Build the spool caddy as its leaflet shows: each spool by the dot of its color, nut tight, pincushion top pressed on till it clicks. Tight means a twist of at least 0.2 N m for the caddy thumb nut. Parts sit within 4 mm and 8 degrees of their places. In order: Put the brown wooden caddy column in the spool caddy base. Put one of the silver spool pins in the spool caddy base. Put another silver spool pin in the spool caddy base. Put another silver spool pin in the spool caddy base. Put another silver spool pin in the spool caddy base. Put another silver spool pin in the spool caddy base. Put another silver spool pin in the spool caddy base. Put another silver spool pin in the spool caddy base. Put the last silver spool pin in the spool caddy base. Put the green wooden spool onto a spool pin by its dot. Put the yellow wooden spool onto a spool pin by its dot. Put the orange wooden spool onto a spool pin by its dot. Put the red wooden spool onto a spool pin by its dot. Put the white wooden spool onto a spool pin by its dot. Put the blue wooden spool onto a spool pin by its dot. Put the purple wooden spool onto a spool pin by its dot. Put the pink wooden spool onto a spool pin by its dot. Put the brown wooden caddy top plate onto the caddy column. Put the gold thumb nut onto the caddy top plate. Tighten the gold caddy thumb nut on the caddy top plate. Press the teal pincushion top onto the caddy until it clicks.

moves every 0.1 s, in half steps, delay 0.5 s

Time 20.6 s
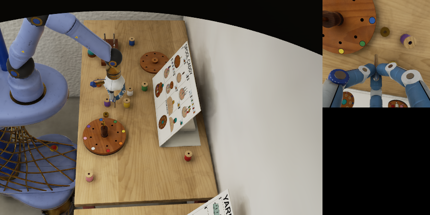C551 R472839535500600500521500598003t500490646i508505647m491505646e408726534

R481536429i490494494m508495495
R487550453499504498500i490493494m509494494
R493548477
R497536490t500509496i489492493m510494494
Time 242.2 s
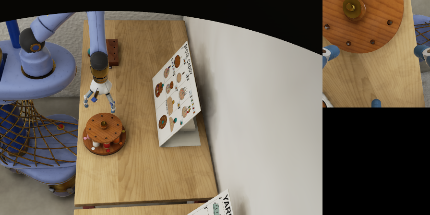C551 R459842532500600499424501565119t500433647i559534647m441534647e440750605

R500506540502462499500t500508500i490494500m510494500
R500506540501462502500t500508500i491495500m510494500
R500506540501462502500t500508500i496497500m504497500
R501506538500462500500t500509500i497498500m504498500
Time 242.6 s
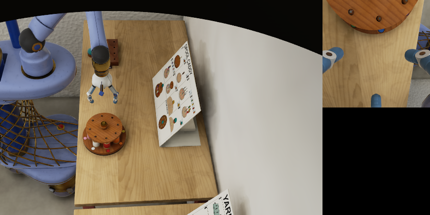C551 R458843543500600500409500541097t500439647i547527647m452527647e434746611

R499504537500462500500t500507500m501499500
R499504537500462500500t500506499i489494498m511494498
R500506536500462500500t500502500i499500500m501499500
R499506534500462500500t500505499i497498499m504498499
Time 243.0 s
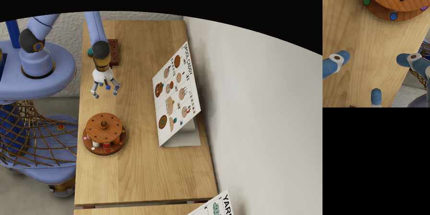C551 R459845552500600500401500514073t500449647i536521647m464521647e428742615

R498504535500460500500t500503500i504503501m496502501
R498504535500462500500i503502500m497502500
R498504535501462502500
R498504535501462502500e483492502
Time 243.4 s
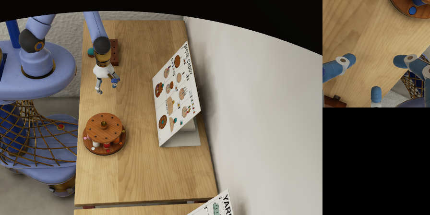C551 R459846559500600500401500486059t500458647i530517646m469518646e422739617

R497506533500462500500e483492502
R497506533500462500500e481490498
R496504531502462499500e482488496
R496504531502462499500e482490496
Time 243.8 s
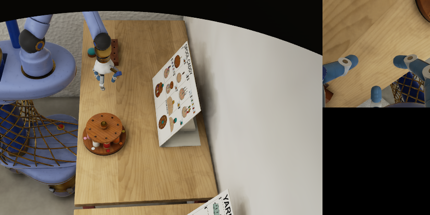C551 R458847567500600499409500459060t500461647i533519647m467519647e417736617

R496504531500462500500e481490494
R496504531500462500500
R494504532500462500500
R494504532500462500500
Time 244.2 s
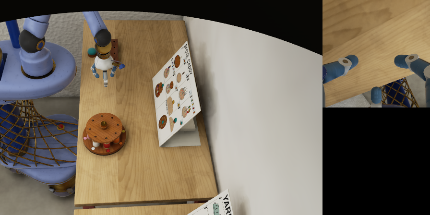C551 R458848574500600500424500434062t500461647i534520646m466520646e413734618

R494506532501462502500
R494506532501462502500
R493504530500462500500
R491504531500462500500
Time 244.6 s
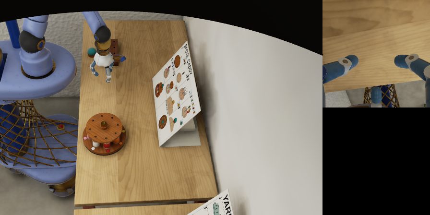C551 R457849580500600500446500416062t500461647i534520646m466520646e409732617

R491504531500462500500
R493504530500462500500
R491504531500462500500
R489506531500462500500
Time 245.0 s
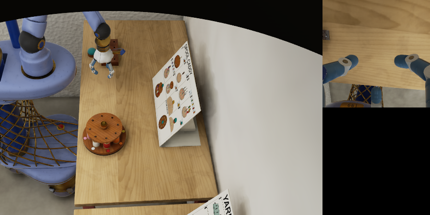C551 R456850587500600500472500404062t500461647i534520646m466520646e406730616

R490506532501462502500
R490504532501462502500
R490504532502462499500
R489504531502460499500
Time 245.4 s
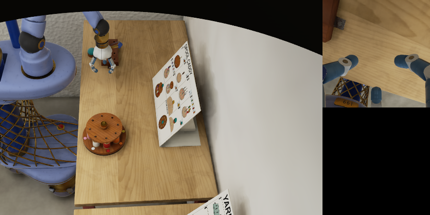C551 R454851594500600499500499400062t500461647i534520646m466520646e403729614

R487504531500460500500
R487504531500462500500
R487506531501462502500
R487506531501462502500
